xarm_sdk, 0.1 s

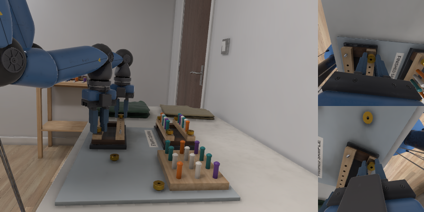R 369 74 854, 0 0 -100, -95 -32 0, 24. L 493 251 854, 0 0 -100, 93 -37 0, 24. Base. Camera 232 -641 1067, 43 89 -18, 90 -42 7
right.set_servo_cartesian([369.4, 74.4, 853.7, 180.0, 0.0, -71.3])
right.set_gripper_position(219)
left.set_servo_cartesian([492.5, 251.5, 853.7, -180.0, 0.0, 68.1])
left.set_gripper_position(219)
base.move(0.0, 0.0, 0.0)

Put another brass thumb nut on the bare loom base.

right.set_servo_cartesian([366.5, 74.7, 853.4, 180.0, -0.1, -100.2])
right.set_gripper_position(0)
left.set_servo_cartesian([492.2, 251.5, 854.4, -180.0, 0.1, 39.1])
left.set_gripper_position(0)
